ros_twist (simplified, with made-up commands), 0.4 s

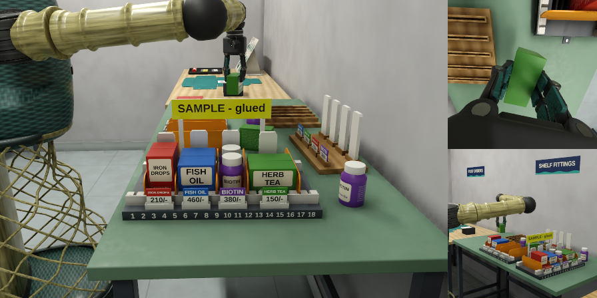R 779 -57 168, 1 0 -100, -82 57 0, 44. Base. Camera 223 -1395 384, 33 88 -33, 93 -36 -1

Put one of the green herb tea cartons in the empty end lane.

twist: {linear: {x: -0.138, y: -0.140, z: 0.060}, angular: {x: -0.01, y: -0.01, z: -1.46}}
gripper: {position: 0.041}
cmd_vel: {linear: {x: 0.000, y: 0.000}, angular: {z: 0.000}}
